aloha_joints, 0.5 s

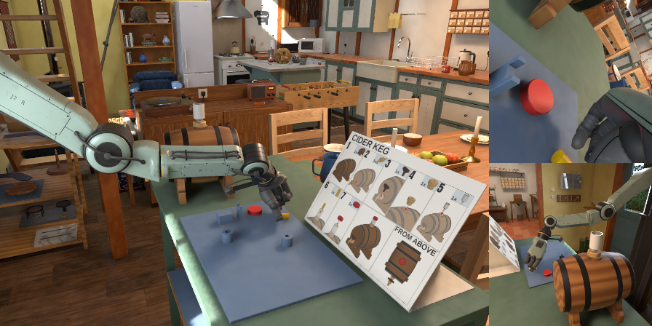R joints 12 43 43 33 -57 -91, 837 -72 24, 35 -22 -91, 52 86 -1, 19, tips 22 29 128, 23 83 130, 8 52 89, -13 48 79. Torso joints 748. Camera 316 -917 569, 40 84 -36, 90 -43 -1
[0.215, 0.755, 0.747, 0.584, -0.988, -1.583, 0.16, 0.022, 0.029, 0.128, 0.023, 0.083, 0.130, 0.008, 0.052, 0.089, -0.013, 0.048, 0.079, 0.748]

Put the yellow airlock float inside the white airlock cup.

[0.216, 0.766, 0.692, 0.605, -0.955, -1.621, 0.12, 0.022, 0.033, 0.128, 0.023, 0.079, 0.130, 0.008, 0.052, 0.090, -0.013, 0.048, 0.078, 0.748]
